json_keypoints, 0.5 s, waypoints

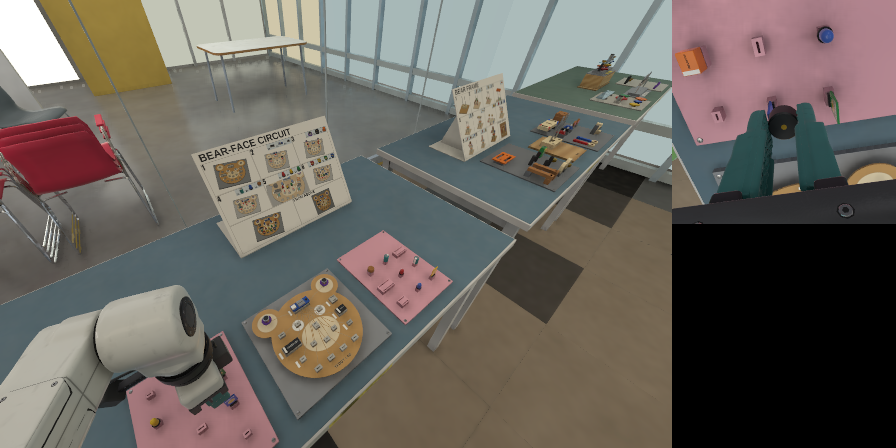R 745 209 78, 0 0 -100, 100 0 0, 21. Base. Camera 507 143 585, 57 -47 -67, -63 -78 0
{"arm": {"points": [745.2, 209.0, 198.4, 724.4, 209.1, 78.4, 765.7, 209.2, 78.4]}, "base": [0.0, 0.0, 0.000]}

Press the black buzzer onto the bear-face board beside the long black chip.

{"arm": {"points": [776.1, 92.8, 196.7, 765.6, 92.7, 76.7, 786.1, 92.8, 76.7]}, "base": [-0.1, 0.0, 0.000]}
